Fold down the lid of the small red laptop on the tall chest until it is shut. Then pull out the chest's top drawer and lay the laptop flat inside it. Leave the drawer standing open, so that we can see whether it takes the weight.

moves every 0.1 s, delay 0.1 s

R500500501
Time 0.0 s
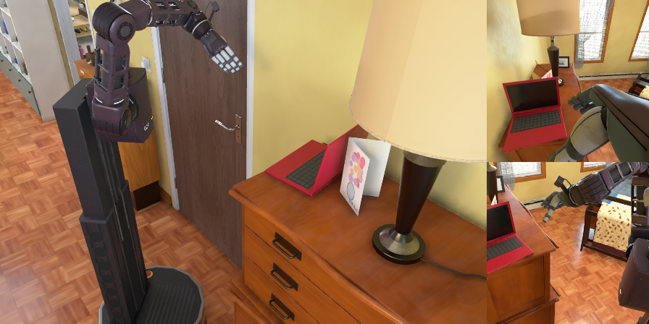C534 R493612557563576517526500403081t513490603i518589604m503590605r489590602l476588586e416574522

R503501497500497500500
R509503490501493500500
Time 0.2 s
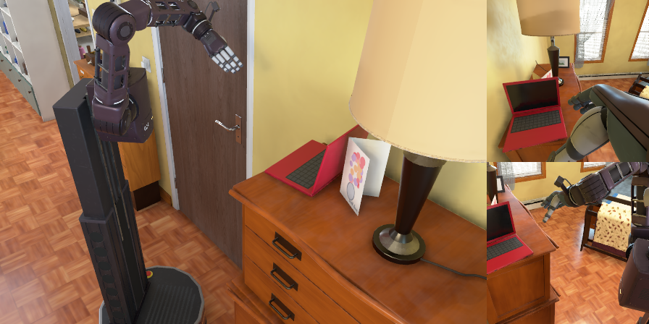C534 R493612557563576517526500403081t513490603i518589604m503590605r489590602l476588586e416574522

R517506480502488500500
R523508472503483501500
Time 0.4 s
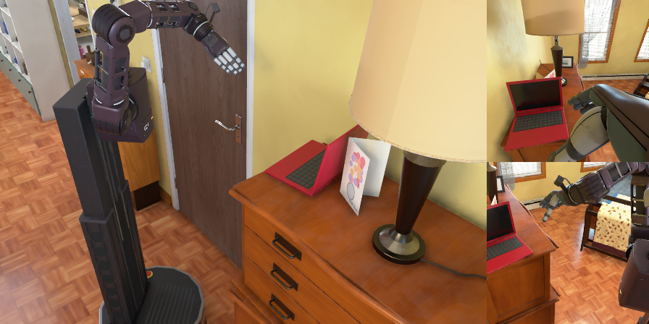C534 R495612555562576521532500405081t513490603i518589604m503590605r489590602l476588586e417575519

R526509467503480501500
R527509466504480501500e517531442
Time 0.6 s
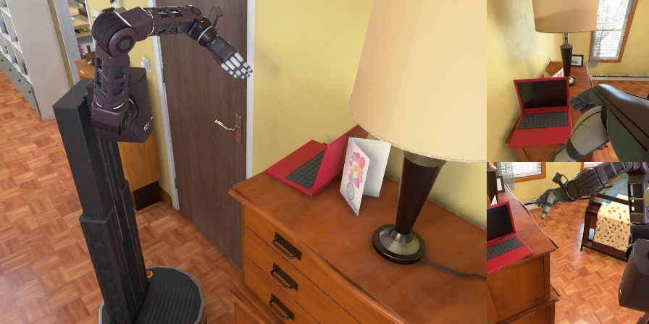C534 R500614549558576530543503410081t513490603i518589604m503590605r489590602l476588586e419577510

R527509467503480500500e520538442
R528510467503479500500e519544445
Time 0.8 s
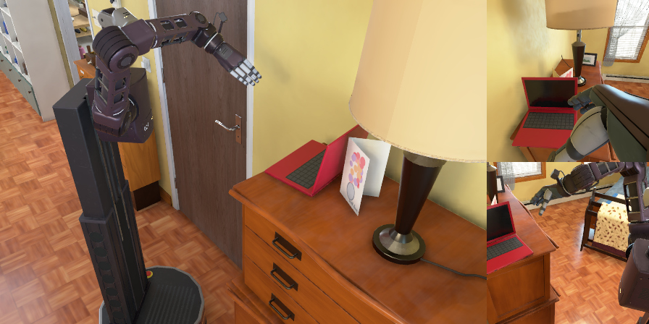C534 R505616543553575540555505417081t513490603i518589604m503590605r489590602l476588586e421583499

R526512464502480499500
R523516457501480497500
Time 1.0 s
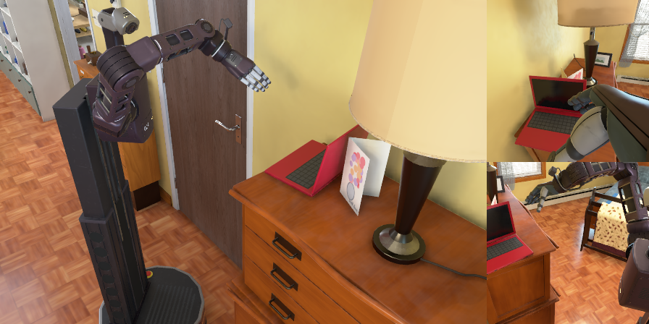C534 R510618536546575548567507426081t513490603i518589604m503590605r489590602l476588586e425591488

R516519452499482495500
R509522448497485493500
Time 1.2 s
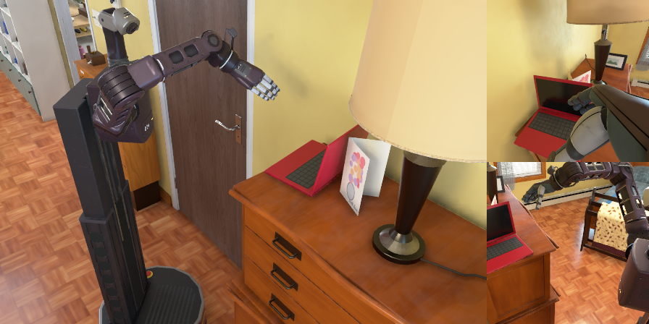C534 R515621527541573554576506435081t513490603i518589604m503590605r489590602l476588586e426599480

R506525448496489490500
R506528448495491487500e480542469
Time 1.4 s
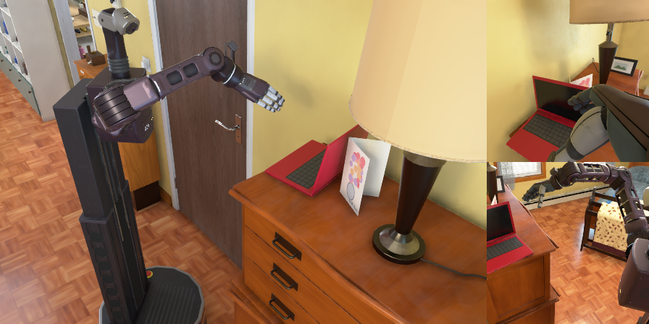C534 R516626517539573557582501443081t513490603i518589604m503590605r489590602l476588586e424608472

R511529452496493484500e482540475
R516529456497495481500e486537481
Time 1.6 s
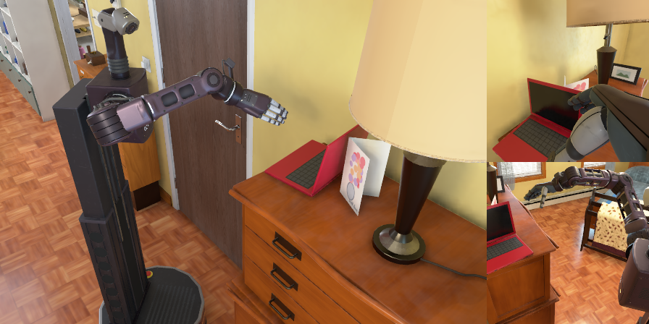C534 R518631506542571557585491448081t513490603i518589604m503590605r489590602l476588586e421617466

R521529460498497480500
R523529463499498479500
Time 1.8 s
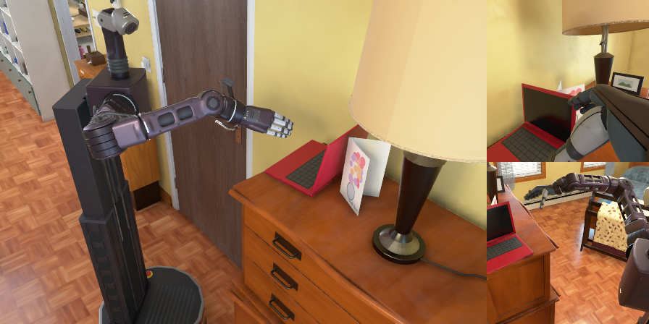C534 R520636500547567557585482450081t513490603i518589604m503590605r489590602l476588586e418624462

R525528465500499479500e504532493
R525528466500499479500
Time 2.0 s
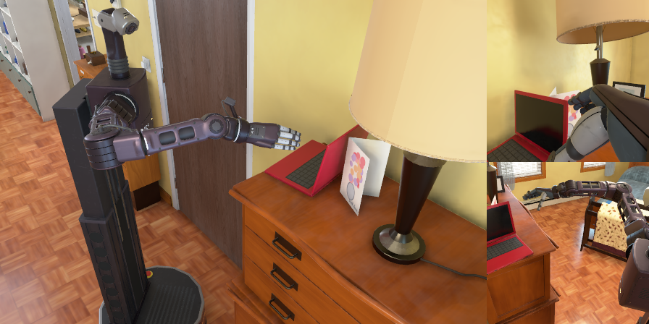C534 R526643490557558558582467453081t513490603i518589604m503590605r489590602l476588586e417630460

R524527466500499479500
R524527466500499479500e519539501
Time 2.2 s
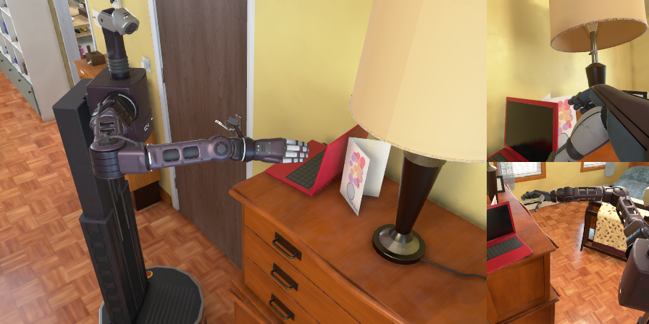C534 R532648483564550558577456453081t513490603i518589604m503590605r489590602l476588586e419636459

R525526472500499480500
R527526483500499481500
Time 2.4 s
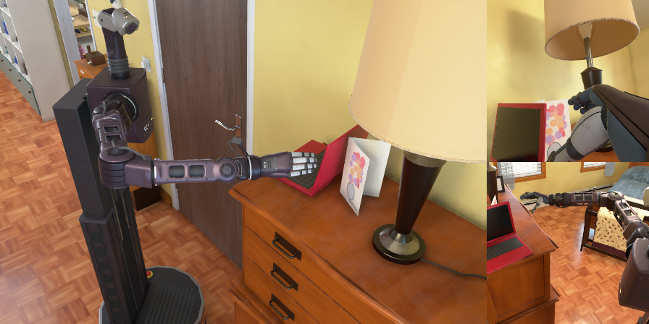C534 R535652478569543558572448454081t513490603i518589604m503590605r489590602l476588586e422643459

R526519497500499485500
R521513510500500490500
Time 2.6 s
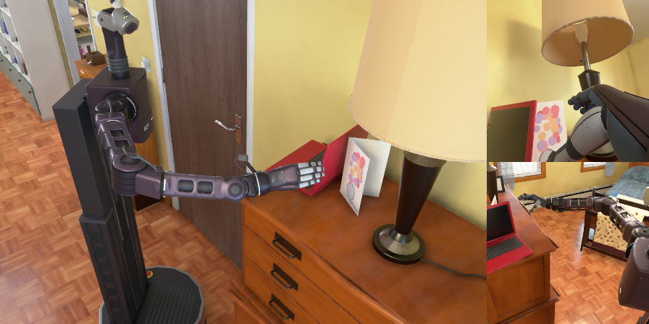C534 R542658473574532559564437455081t513490603i518589604m503590605r489590602l476588586e428649461

R513505513500500495500
hold
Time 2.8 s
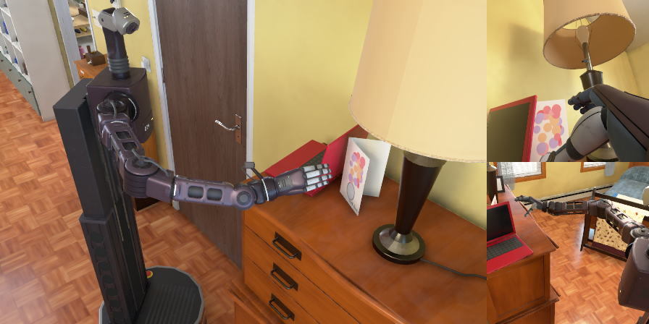C534 R546660475575528560560434455081t513490603i518589604m503590605r489590602l476588586e434653464

hold
R498499501
